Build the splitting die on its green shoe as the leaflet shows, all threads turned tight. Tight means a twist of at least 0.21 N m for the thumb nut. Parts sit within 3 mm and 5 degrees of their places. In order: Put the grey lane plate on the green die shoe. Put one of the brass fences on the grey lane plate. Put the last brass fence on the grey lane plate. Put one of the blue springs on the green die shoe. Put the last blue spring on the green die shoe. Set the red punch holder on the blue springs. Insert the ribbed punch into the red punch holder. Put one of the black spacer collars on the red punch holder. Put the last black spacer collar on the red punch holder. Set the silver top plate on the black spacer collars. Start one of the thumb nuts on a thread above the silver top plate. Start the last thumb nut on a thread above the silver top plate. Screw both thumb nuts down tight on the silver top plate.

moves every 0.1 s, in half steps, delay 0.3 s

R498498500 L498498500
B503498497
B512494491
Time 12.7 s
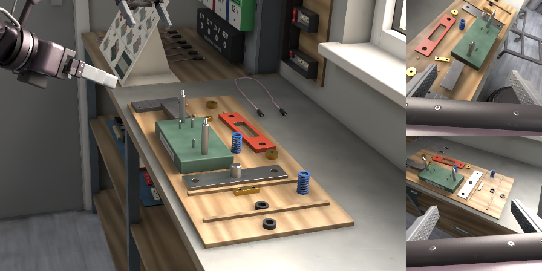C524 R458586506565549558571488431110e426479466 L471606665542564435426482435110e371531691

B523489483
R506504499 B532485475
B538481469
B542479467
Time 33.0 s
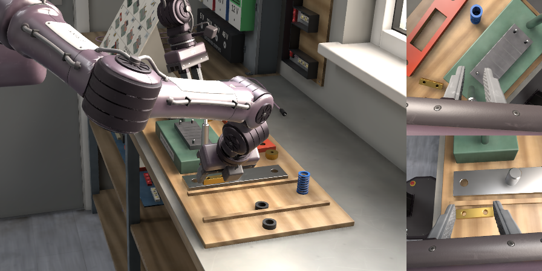C524 R512653552478575562594500534056e474575461 L503640626529594480445500416028e425568686

R478440585500502500500 L500500534500464502500
R476454595 L500500534500462502500
R473468601 L500500534500462500500
R475480603 L498500534502464500500
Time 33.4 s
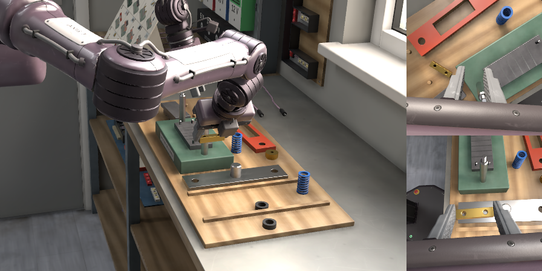C524 R509635566478576562594500534056e477572463 L504640634533594490470500404028e423568687

R475492605500502500500e541508574 L498500534502464502500
R473504603 L501502532500464502500
R473514601502502500500 L500504534500464500500e506492498
R476524599 L499504532500464500500e510482496
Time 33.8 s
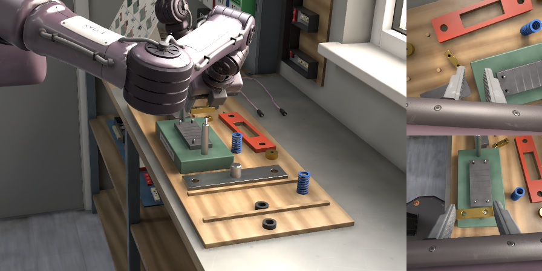C524 R504629588478576562594500533056e486574475 L504640642533594500499500400028e423568687

R476536593500502498500 L499502532500462500500e512484495
R478548587 L499504532500462502500e514492493
R481552569 L499506532500464502500e514484495
R488552546502502500500 L499506532500464500500e514484493
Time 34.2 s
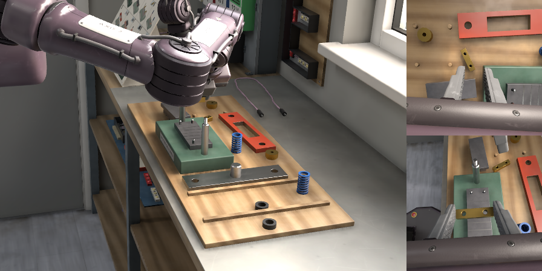C524 R499634611479575562595500532056e493578493 L504641650532594509527500404028e424566687

R493544522 L499504528500466500500e514482495
R496534506 L497506522502470502500e518486493
R498520500 L497506516502476500500e517492489
L497508512500482500500e510498496
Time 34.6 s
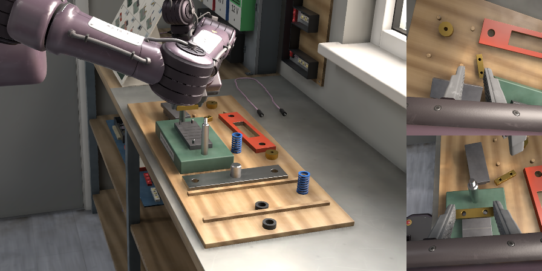C524 R495645625479575562595500531056e494583508 L504643657527595516553499415028e426563686

R498500498 L498504510500490500500e508496496
L498500504
L498498498500500500500
hold
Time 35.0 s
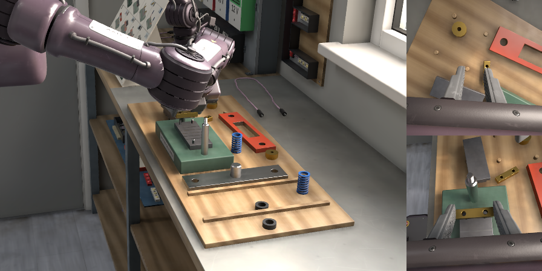C524 R495649626480575563595500531056e493586510 L504645661524595521566500425028e428561685

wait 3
R500498496 L498498496
R500498494
R500498496
hold
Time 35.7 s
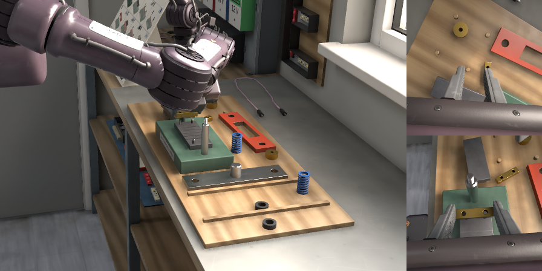C524 R495649626480575563595500531056e493586510 L504645662523595521567500425028e428560685

hold
R496504498
R496510496
R496512496
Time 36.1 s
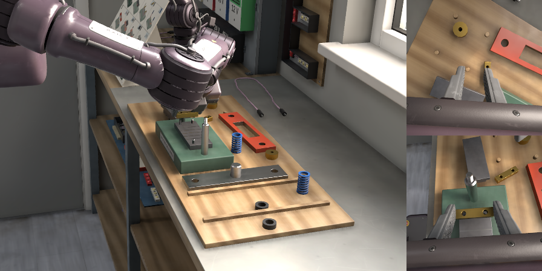C524 R495649626480575563595500531056e493586509 L504645661523595521567500425028e428560685

R498508496
R498504498
R498504498
R498506498
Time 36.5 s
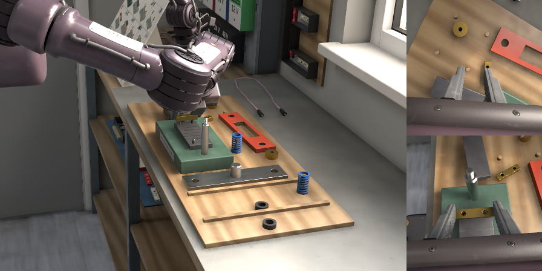C524 R495651625480575563595500531056e493587509 L504645661523595521567500425028e428560685

R498504498
hold
R498500498
hold
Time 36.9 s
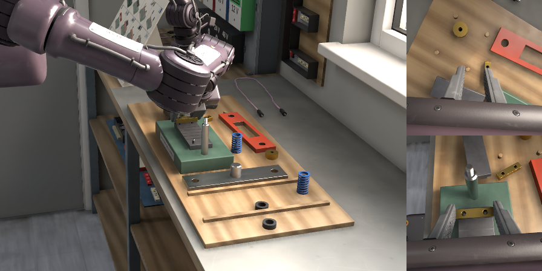C524 R495653625480575563595500531056e492588509 L504645661523595521567500425028e428560685

hold
R500502498
R498506498500500500510
R498504498
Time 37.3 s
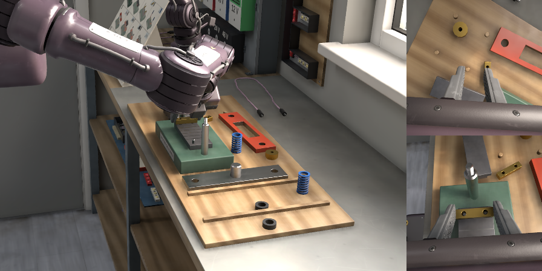C524 R495653625480575563595500531056e492588510 L504645661523595521567500425028e428560685

hold
hold
hold
hold
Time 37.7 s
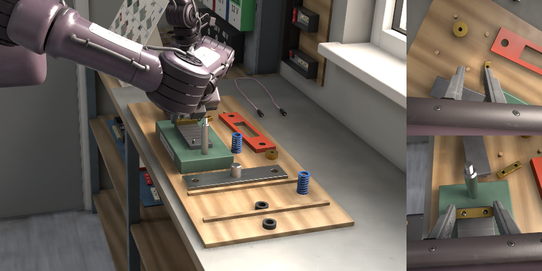C524 R495654625480575563595500531056e492588510 L504645661523595521567500425028e428560685

R498494498 L500502496
R500474496500502500500 L503516484
R506452490500504500475 L505534472500498500500
R519444479500514500500 L510546466
R534448465502524500500 L512550466500496500500
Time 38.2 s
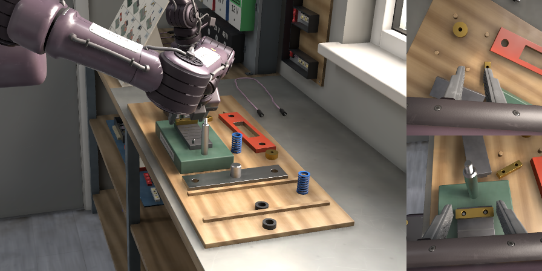C524 R495654625480575563595500531066e492588510 L504645661523595521567500425028e428560685

R546458454502530500500 L507544472
R550470450502534500500 L503532482
R552480448502536500500 L498516492
R552486448502538500500
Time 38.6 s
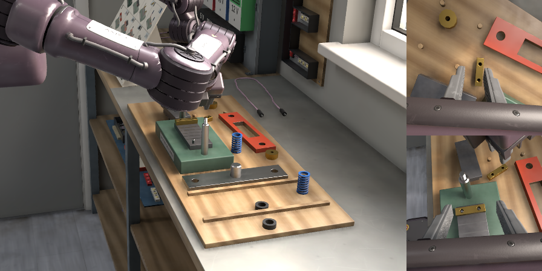C524 R500643621486575565598500520066e493584503 L507655655523595521568500427028e434565681

R552490448502538498500
R552494446502536498500
R554498446502536500500
R554500446502538500500
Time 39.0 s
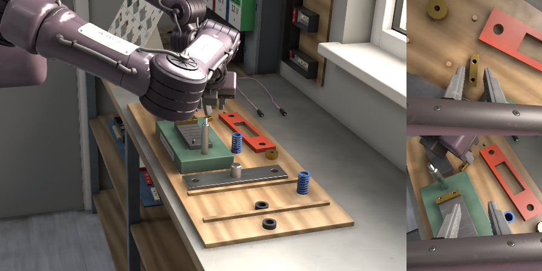C524 R512638610505574567600500493041e490584491 L507660653523595521568500427028e436567679

R553504444502538498500
R555504444502538498500
R552504446500536500500
R552506446500536498500
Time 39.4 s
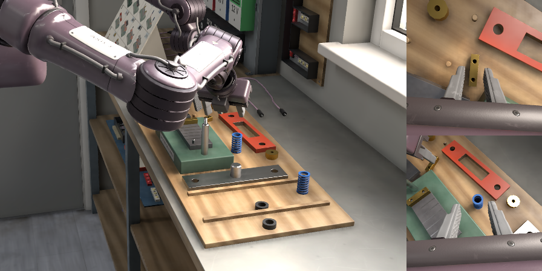C524 R524638598524573564594500465041e487584482 L507660653523595521568500427028e436567679

R553510444502538498500
R551512442502538498500
R551512442500536498500
R553514444500536498500
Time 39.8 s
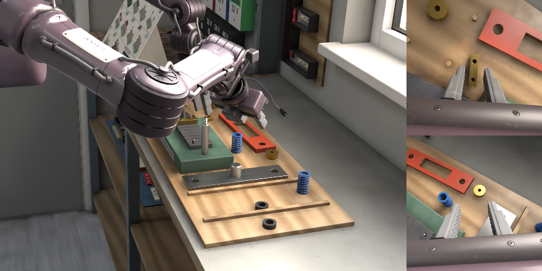C524 R536639586542572555580500440041e483584476 L507659653523595521568500427028e436567679

R553518442502538498500
R551520444502538498500
R542522448500532498500
R534522457500528498500
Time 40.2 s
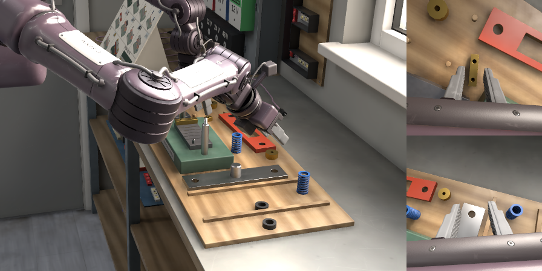C524 R548643574556571542560500420041e481585473 L507659653523595521568500427028e436567679

R525524469500520498500
R515522481500512498500
R506514490
R500502498500502500500
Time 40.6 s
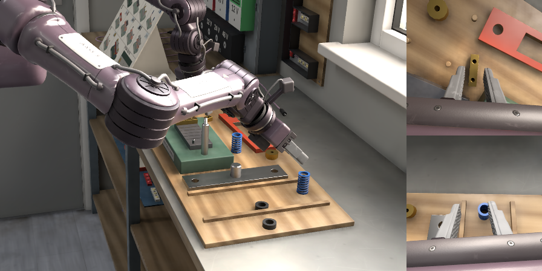C524 R558648562566570527538500407041e480587473 L507659653523595521568500427028e436567679

hold
hold
hold
hold
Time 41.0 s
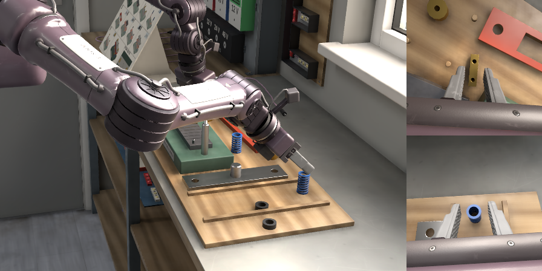C524 R561651560568570523532500405041e480588473 L507659653523595521568500427028e436567679

R496498502
L498500502
R498498502
hold
R498498500 L498498500
hold
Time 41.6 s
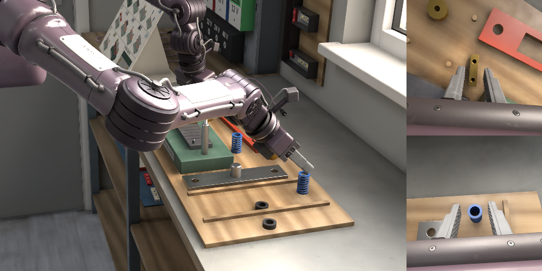C524 R561651560568570523532500405041e480588474 L507660653523595521568500427028e436567679

L498504500
L500516502
L500524502
L500524500
L498518500
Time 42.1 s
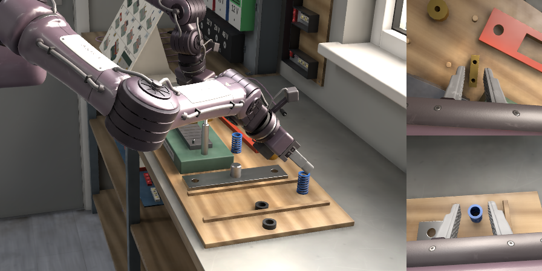C524 R561651560568570523532500405041e480588474 L507660653523595521568500427028e436567679

L498512500
L498506500
hold
hold
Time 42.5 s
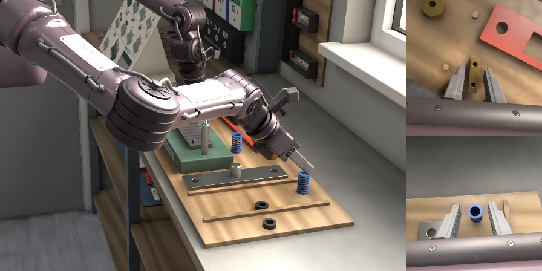C524 R561651560567570523532500405041e480588474 L508665653523595521568500427028e436570679

L498500500502500500472
hold
hold
hold
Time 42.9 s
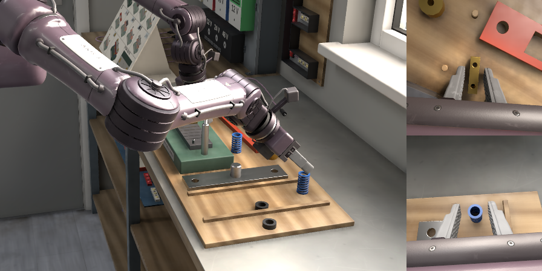C524 R561651560568570523532500405041e480588474 L508666653523595521568500427028e436570678

L496498500
hold
L498496500
L498482500
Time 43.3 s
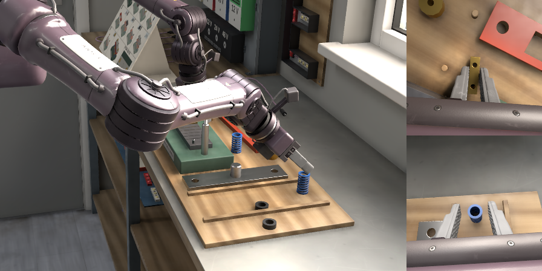C524 R561651560568570523532500405041e480588474 L508666653523595522568501427014e437570678

L498464498
L498446492
L497434482500504500500
L496432464500508500500e510464496
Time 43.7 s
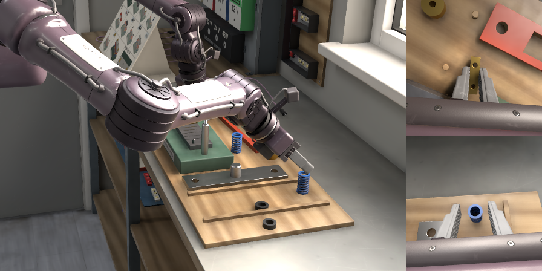C524 R561651560567570523532500405041e480588474 L508664653523595522568501427013e436570678

L496434446500512500500e525448485
L497446426500516500500e535438470
L496462414500520500500e542448460
L494476406500522500500e542460454
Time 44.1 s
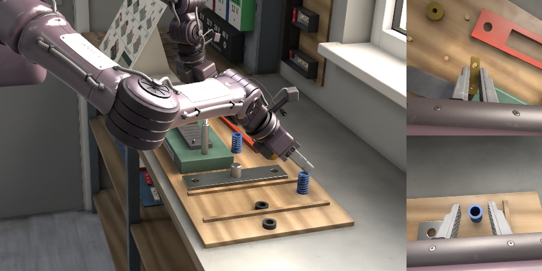C524 R561651560568570523532500405041e480588474 L507650648524595521565500424013e436564679

L492490404500522500500e542482452
L494500402500522500500e542502450
L494508402500522500500e540508448
L494516408500520500500e538514446
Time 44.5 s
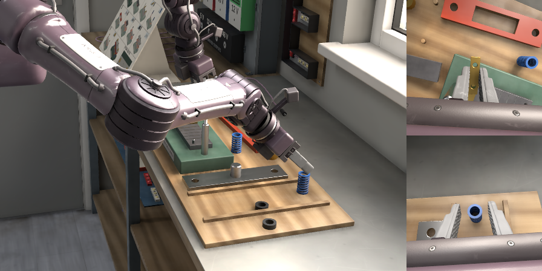C524 R561651560567570523532500405041e480588474 L507643628527595517553501415013e444552671

L494518416500518500500e534512445
L495518434500516500500e526512455
L494516452498512500500
L495512468498508500500
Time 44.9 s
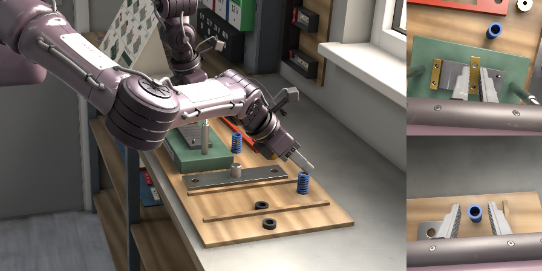C524 R561651560568570523532500405041e480587474 L506646607529595513539501408013e453553660

L497510480
L496506492500502500500
L496502498
hold
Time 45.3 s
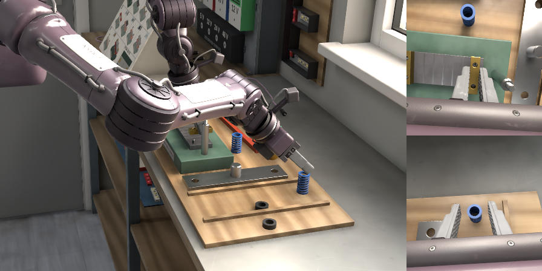C524 R561651560568570523532500405041e480588474 L506649597530595511531501405013e457555652

hold
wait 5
R504510504 L496504504500500498500
R512522507 L496512504
R508530506 L498512502
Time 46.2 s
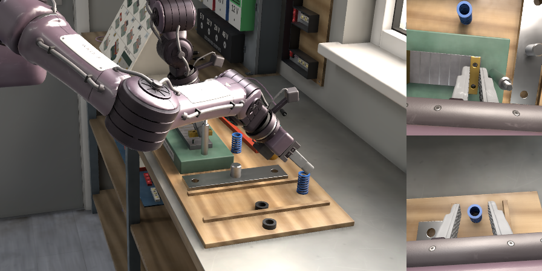C524 R561651560568570523532500405041e480588474 L505650596530595510530501405013e458556651

R502530504 L498506502
R498526502 L498504500
R496520500 L496504502
R496514500 L496506502
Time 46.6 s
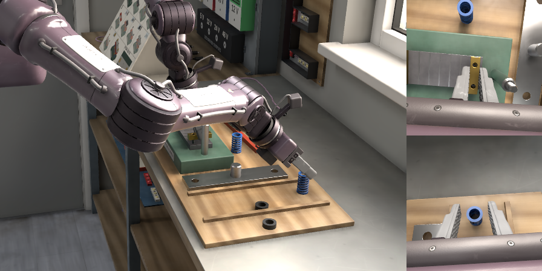C524 R563656561567570523532500405041e481589476 L505652596530595511530501405013e458557651

R498508500 L498504502
R498502502 L498502502
hold
R496498502
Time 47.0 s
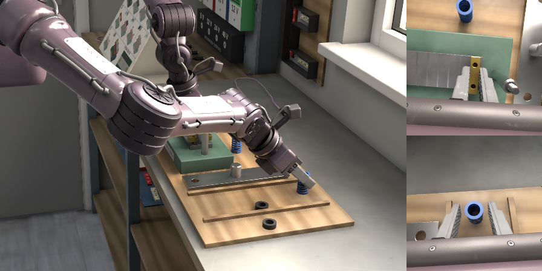C524 R563661561567570523532500405041e481591477 L505654596530595510530501405013e458558651

hold
hold
L496502502
R498498500500500500460 L498506502498500500510
L498506502500500500508
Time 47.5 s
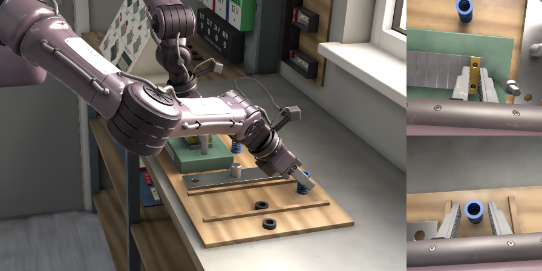C524 R563661561568570523532500405041e481591477 L505654596530595510530501405013e458558651

hold
R498498502 L496502502500500500500
hold
hold
